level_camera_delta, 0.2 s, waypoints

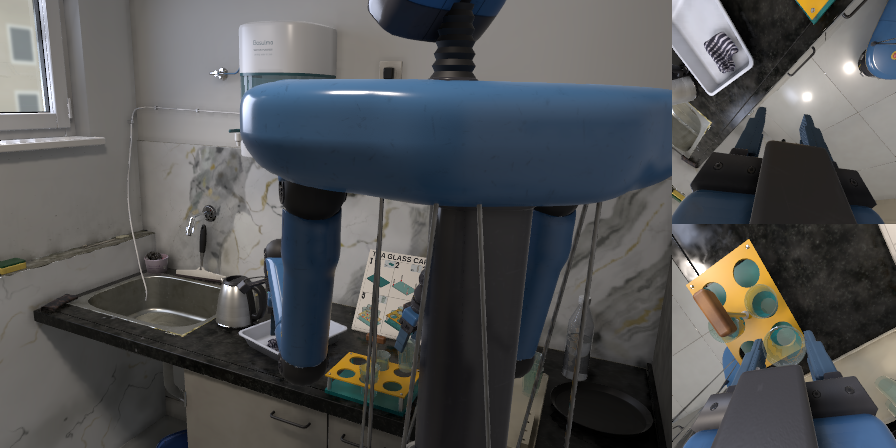R 215 662 1341, -22 94 26, 74 -1 67, 56. L -147 585 1285, -8 95 29, 9 29 -95, 50. Base. Camera 810, 0 23 97, 100 -2 0

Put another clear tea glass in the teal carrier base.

R491502497499497501493 L500500500 B500500500
